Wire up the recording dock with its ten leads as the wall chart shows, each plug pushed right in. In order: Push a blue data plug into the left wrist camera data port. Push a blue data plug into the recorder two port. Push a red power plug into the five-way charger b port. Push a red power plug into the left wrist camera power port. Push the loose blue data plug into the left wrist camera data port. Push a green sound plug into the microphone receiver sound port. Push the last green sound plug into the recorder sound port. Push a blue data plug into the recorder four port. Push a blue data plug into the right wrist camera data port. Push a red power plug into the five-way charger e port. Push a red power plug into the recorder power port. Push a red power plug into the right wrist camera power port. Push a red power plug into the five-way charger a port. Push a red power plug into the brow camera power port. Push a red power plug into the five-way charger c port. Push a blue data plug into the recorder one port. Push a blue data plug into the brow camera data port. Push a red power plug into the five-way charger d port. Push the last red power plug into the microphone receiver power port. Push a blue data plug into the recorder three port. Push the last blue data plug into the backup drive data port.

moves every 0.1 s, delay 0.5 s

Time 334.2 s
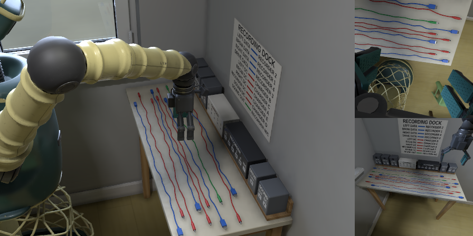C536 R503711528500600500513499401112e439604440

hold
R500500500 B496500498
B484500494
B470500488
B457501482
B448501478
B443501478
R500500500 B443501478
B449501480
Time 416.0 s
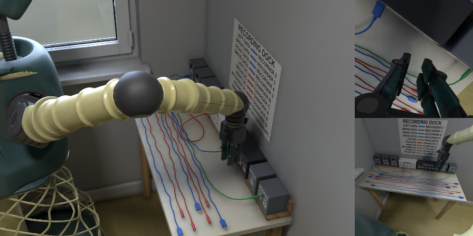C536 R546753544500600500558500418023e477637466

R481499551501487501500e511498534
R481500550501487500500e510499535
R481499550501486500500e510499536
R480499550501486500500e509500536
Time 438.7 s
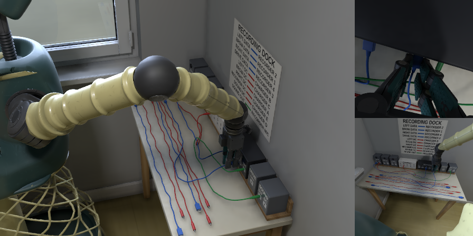C536 R549769553500600500527500404015e487638483

hold
hold
R504500501e499501496
R500500500501500498510e497499495
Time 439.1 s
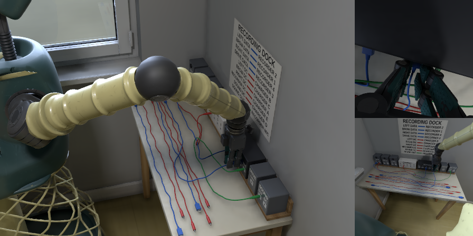C536 R551769553499600500527500404015e487638484

Re498499497
R500499500
hold
R499498500
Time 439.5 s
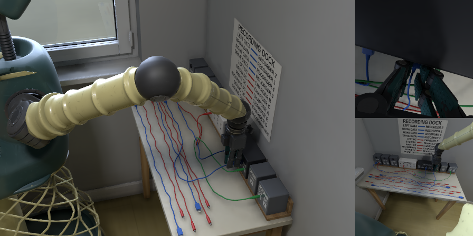C536 R551769553498600499527500404015e488639484

R497489499
R494478499
R491468500e486485491
R489465505500498500500e485485492
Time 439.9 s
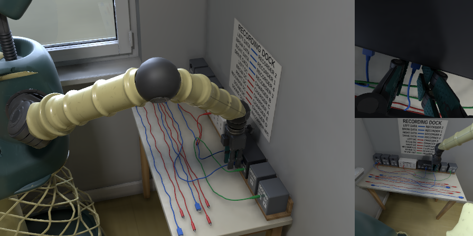C536 R551769553500600500527500404025e487639483

R485475519499493500500e492488503
R481487535499487500500
R478494545500484501500
R477497548500483501500e508497525
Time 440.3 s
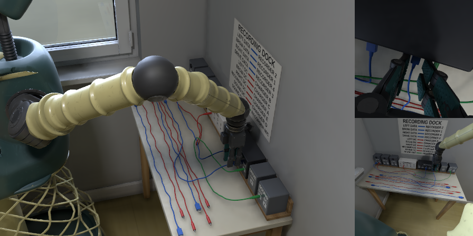C536 R550764552500600500527500404025e485636481

R477498547500482500500e509499526
R478499548500482500500e509499528
R478499549501482500500e509500529
R478499548501483500500e508501530
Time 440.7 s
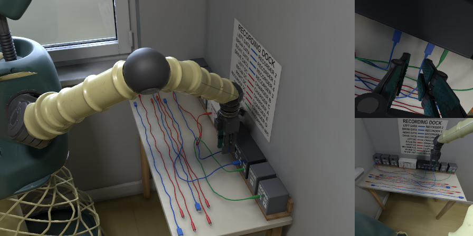C536 R544754560501600500537500407025e481630482

R477499548501483501500e508502531
R477499548501482501500e507502532
R477500547501482500500e507503532
R476500547500483500500e506504533
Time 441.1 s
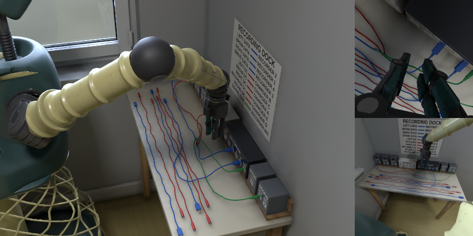C536 R534753580500600499560499420025e484629494

R476500547500483500500e506505534
R476500548501482500500e505505534
R476500547501483500500e504505534
R476500546501483500500e503506535
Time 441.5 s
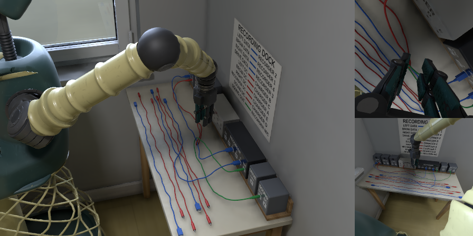C536 R524752601500600500579500439025e487629508

R476500546501483500500e503508535
R476500547501482500500e502509536
R475501547501482500500e501510537
R475501546500483500500e500510538
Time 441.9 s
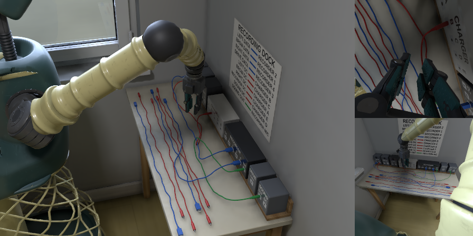C536 R514753622500600499592500462025e490631524

R475501546500483500500e499511538
R475502546501483500500e498512538
R477507543501484500500e498515536
R480512537501486500500
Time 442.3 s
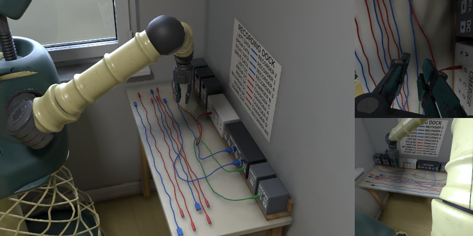C536 R504753642500600500599500487025e491634540

R486521526501490500500
R492528514501495500500
R497532505500498500500e505518513
R500530501e506517508
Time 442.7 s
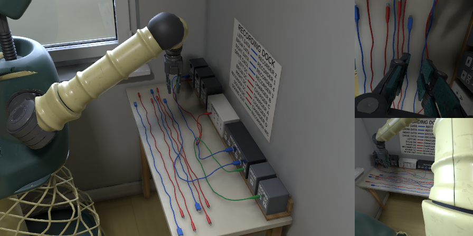C536 R493753662500600499599500513025e490638557

R500524499
R500516499501500500500
R500509500
R500506500
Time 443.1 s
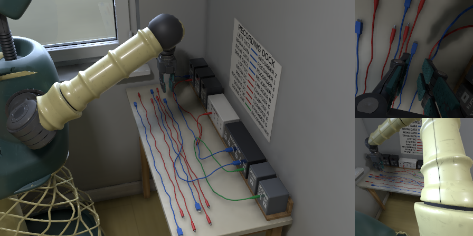C536 R486762673500600500596500528025e490645569

hold
hold
hold
R500502499499500504491
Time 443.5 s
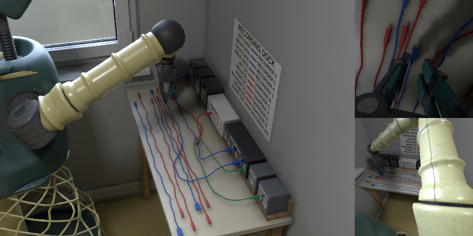C536 R486772674500600500596500529025e491651572

R500505499497500508500
R500507500496500511500
R499508500496499512500
R499510499498499509500
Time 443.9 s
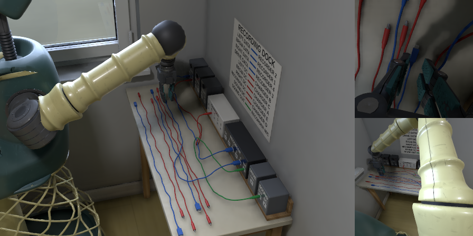C536 R486774674500600500596500529025e492652573

R499511499499500505500
R503507501
R507503503e502507501
R506502502501500497500e500501501
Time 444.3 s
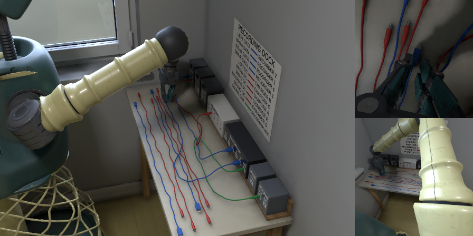C536 R486775674490599497595511528016e495658572

R504502501502500494500e496492502
R500502500503500490500e492483504
R497503500503500489500
R498503500503500491500
